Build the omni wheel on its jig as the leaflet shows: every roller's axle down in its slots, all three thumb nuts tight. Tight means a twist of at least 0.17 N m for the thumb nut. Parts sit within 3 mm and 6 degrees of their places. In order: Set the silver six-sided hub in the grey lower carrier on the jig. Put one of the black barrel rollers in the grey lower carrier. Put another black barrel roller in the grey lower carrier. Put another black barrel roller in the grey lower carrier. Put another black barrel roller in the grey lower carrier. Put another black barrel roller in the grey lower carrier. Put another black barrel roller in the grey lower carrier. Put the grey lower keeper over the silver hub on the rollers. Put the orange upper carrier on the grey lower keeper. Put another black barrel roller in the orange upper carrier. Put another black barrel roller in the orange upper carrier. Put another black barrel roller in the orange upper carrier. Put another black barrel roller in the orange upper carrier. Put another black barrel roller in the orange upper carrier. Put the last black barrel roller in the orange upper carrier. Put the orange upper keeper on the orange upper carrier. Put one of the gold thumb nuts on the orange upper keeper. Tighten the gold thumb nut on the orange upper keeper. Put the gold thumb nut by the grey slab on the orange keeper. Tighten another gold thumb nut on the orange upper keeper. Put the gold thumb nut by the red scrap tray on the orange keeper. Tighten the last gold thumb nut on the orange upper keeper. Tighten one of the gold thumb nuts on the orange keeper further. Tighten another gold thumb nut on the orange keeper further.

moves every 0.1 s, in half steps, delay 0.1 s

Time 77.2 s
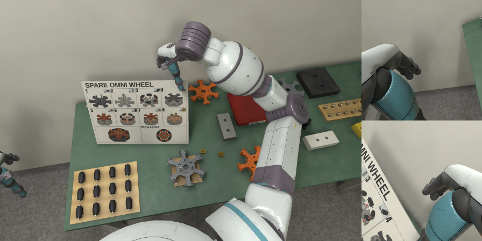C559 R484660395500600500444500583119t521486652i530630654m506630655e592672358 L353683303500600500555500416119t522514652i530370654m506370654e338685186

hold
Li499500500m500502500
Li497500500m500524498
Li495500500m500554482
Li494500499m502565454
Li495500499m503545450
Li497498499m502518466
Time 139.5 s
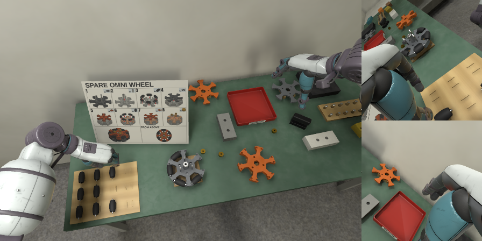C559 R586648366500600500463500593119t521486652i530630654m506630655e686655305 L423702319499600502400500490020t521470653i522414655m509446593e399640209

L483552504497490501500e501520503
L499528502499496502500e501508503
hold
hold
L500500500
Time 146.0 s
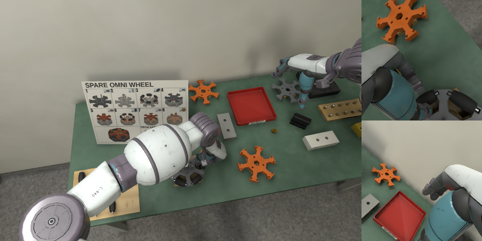C559 R586648366500600500463500593119t521486652i530630654m506630655e686655305 L517716326458590493411457484009t522463653i524425655m509444578e432627260

hold
hold
L500500500t502490497i501509497
Lt500496499i500504499
Lt500501500i500499500
hold
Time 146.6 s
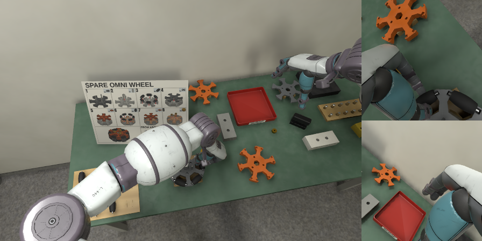C559 R586648366500600500463500593119t521486652i530630654m506630655e686655305 L517716326458590493411457485011t522465653i524424655m509444578e432627260

Li500499500
Lt500501500
Lt500502500i500498500
Lt500504500i500497500
Lt500503500
Lt500501500i499496500m500501506
Lt500498500m500501507
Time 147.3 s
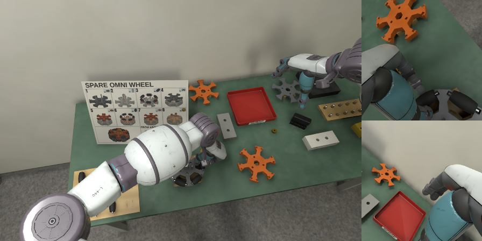C559 R586648366500600500463500593119t521486652i530630654m506630655e686655305 L517716326458590493411457485016t522469653i524421655m509444578e432627260

L500498500m500500507
L506482501t500498500m499499505
L513460501t499500500i500499500m500500503
L504432498499500497500t499503500i499496500m500500503e495466490
L483412489501500494500m500500503e478460470
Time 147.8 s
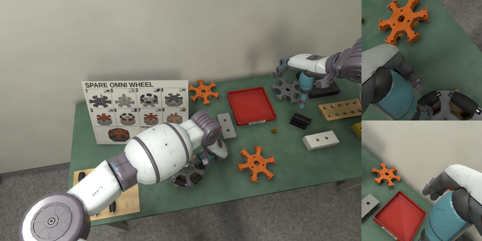C559 R586648366500600500463500593119t521486652i530630654m506630655e685655305 L518712326458590493411457485015t522467653i523417655m509445588e433626260

L445418475502500489500t500503500e446474439
L411442461501500487500m500500502e424492413
L386470453501500487500e413512394
L381490450501498487500m500501502e413526385
L381500450500498486500e423528384
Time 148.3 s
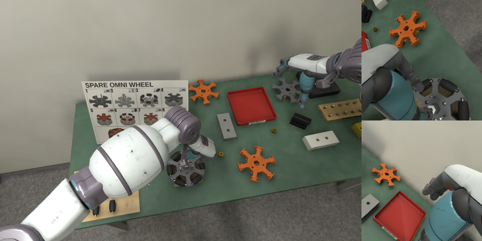C559 R586648366500600500463500593119t521486652i530630654m506630655e685656305 L499695318467594495407467484021t521470653i522413655m509445592e413623236

L381500450500500486500e433528383
L382500448501500487500e442530382
L380502447500500488500e451530385
L381500450500500488500e461526391
L381502450501500487500e470524397
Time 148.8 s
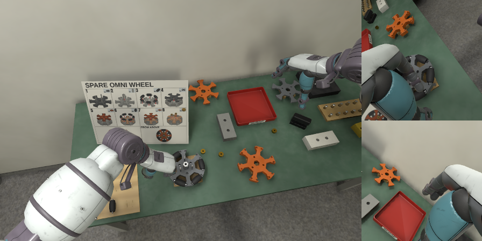C559 R586648366500600500463500593119t521486652i530630654m506630655e686655305 L468695304480598497403480483020t521470653i522413655m509446593e399630205

L381500450501500487500e477522401
L381500450500500488500e483518410
L382508451500500488500e488520420
L387522451501500487500e492522429
L407546461500500488500
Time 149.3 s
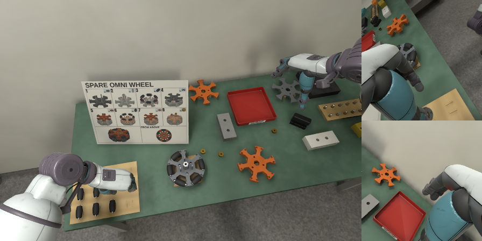C559 R586648366500600500463500593119t521486652i530630654m506630655e686655305 L440695292491600499402491483020t521470653i522413655m509446593e394635184

L434568473499498490500
L463568487499500494500
L483554494499500497500
L496528500
hold
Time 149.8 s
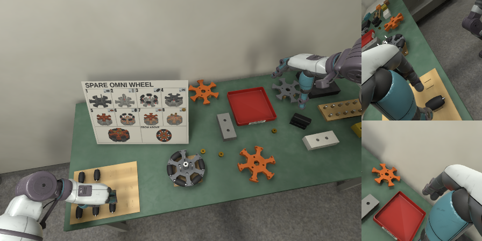C559 R586648366500600500463500593119t521486652i530630654m506630655e685656305 L425709285500600500401500483020t521470653i522413655m509446593e394641176

L500500500
hold
L500502500
L506518501
L512540503502502501500t500499500i500503500e500502507
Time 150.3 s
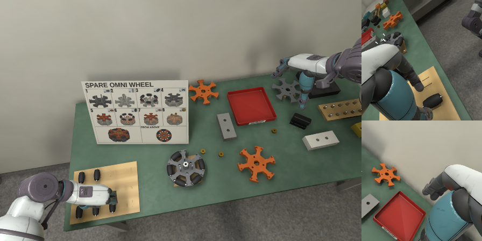C559 R586648366500600500463500593119t521486652i530630654m506630655e685656305 L425711285500600500402500483020t521470653i522413655m509446593e394642176

L512550503t500495500i501507500
L506546501i501507500
L501532498t500495500i501507500
Lt500496500i501507500
L500500500t500496500i500501499
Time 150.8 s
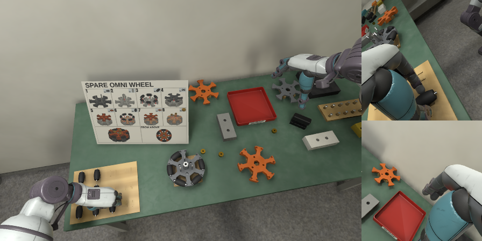C559 R586648366500600500463500593119t521486652i530630654m506630655e685656305 L427721286500600500401500484012t521465653i523421655m509446593e394644177

Lt500496500
Lt500498499i501507499
Lt501494498i502512498m500500497
Lt501490497i502516496m500501496
Lt501488497m500500496
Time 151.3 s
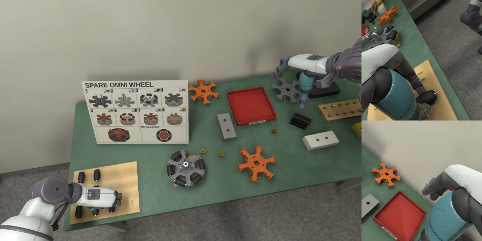C559 R586648366500600500463500593119t521486652i530630654m506630655e685656305 L427721286500600500401500484008t521463653i524424655m509446592e394644177

Li502512496m500500496
Lm500500496
Lm500500496
Lm500500496
hold
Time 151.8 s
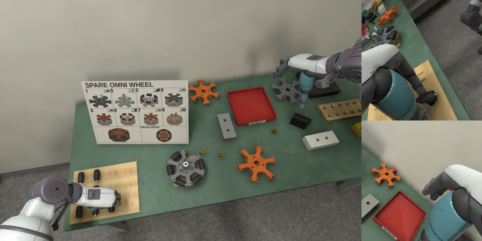C559 R586648366500600500463500593119t521486652i530630654m506630655e685656305 L427721286500600500401500484007t522463653i524425655m509446585e394644177

Lm500500496
hold
hold
Lm500499498
hold
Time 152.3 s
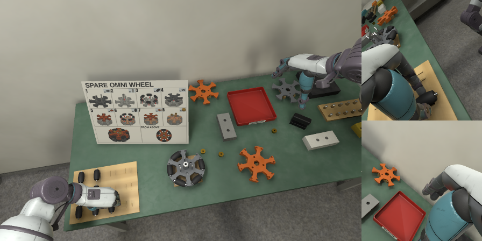C559 R586648366500600500463500593119t521486652i530630654m506630655e685656305 L427721286500600500401500484008t521463653i524425655m509446580e394644177

hold
hold
hold
L502476501500498500500
L505446503499496502500
